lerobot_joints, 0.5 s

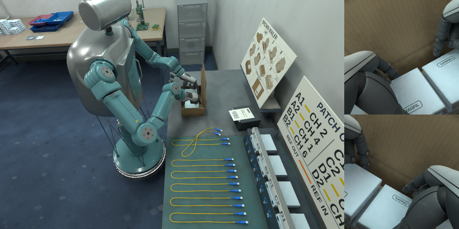R joints 44 33 -63 119 17 -74 76, 462 -58 852, 3 31 -95, 100 2 4, 63, tips 15 -6 125, 15 100 126, 7 44 67. L joints 32 22 -49 118 10 -80 63, 462 39 850, 4 -31 -95, -100 -1 -3, 61, tips 14 5 125, 15 -96 126, 6 -45 63. Torso joints 292. Base. Camera 416 -858 1621, -7 68 -73, 100 2 -7
{"right_j1.pos": 44.4, "right_j2.pos": 33.4, "right_j3.pos": -62.6, "right_j4.pos": 119.3, "right_j5.pos": 17.4, "right_j6.pos": -73.8, "right_j7.pos": 75.8, "right_grip.pos": 66, "right_thumb_x.pos": 15.0, "right_thumb_y.pos": -6.4, "right_thumb_z.pos": 124.7, "right_index_x.pos": 15.0, "right_index_y.pos": 99.7, "right_index_z.pos": 125.6, "right_middle_x.pos": 6.5, "right_middle_y.pos": 43.9, "right_middle_z.pos": 67.1, "left_j1.pos": 32.0, "left_j2.pos": 21.8, "left_j3.pos": -48.8, "left_j4.pos": 117.7, "left_j5.pos": 9.8, "left_j6.pos": -79.7, "left_j7.pos": 63.3, "left_grip.pos": 63, "left_thumb_x.pos": 14.5, "left_thumb_y.pos": 5.1, "left_thumb_z.pos": 124.8, "left_index_x.pos": 14.7, "left_index_y.pos": -95.7, "left_index_z.pos": 125.8, "left_middle_x.pos": 6.3, "left_middle_y.pos": -45.3, "left_middle_z.pos": 62.8, "t1.pos": 292.4, "forward.pos": 0.0, "left.pos": 0.0, "turn_left.pos": 0.0}

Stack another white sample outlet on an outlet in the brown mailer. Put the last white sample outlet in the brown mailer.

{"right_j1.pos": 47.9, "right_j2.pos": 36.3, "right_j3.pos": -58.1, "right_j4.pos": 127.5, "right_j5.pos": 24.3, "right_j6.pos": -81.7, "right_j7.pos": 75.3, "right_grip.pos": 67, "right_thumb_x.pos": 15.2, "right_thumb_y.pos": -7.1, "right_thumb_z.pos": 124.6, "right_index_x.pos": 15.0, "right_index_y.pos": 100.4, "right_index_z.pos": 125.7, "right_middle_x.pos": 6.5, "right_middle_y.pos": 43.3, "right_middle_z.pos": 73.8, "left_j1.pos": 35.5, "left_j2.pos": 23.7, "left_j3.pos": -45.4, "left_j4.pos": 126.5, "left_j5.pos": 15.4, "left_j6.pos": -89.6, "left_j7.pos": 63.4, "left_grip.pos": 60, "left_thumb_x.pos": 15.0, "left_thumb_y.pos": 3.4, "left_thumb_z.pos": 125.3, "left_index_x.pos": 14.4, "left_index_y.pos": -95.2, "left_index_z.pos": 126.3, "left_middle_x.pos": 6.3, "left_middle_y.pos": -45.4, "left_middle_z.pos": 62.8, "t1.pos": 292.2, "forward.pos": 0.1, "left.pos": -0.1, "turn_left.pos": 0.0}
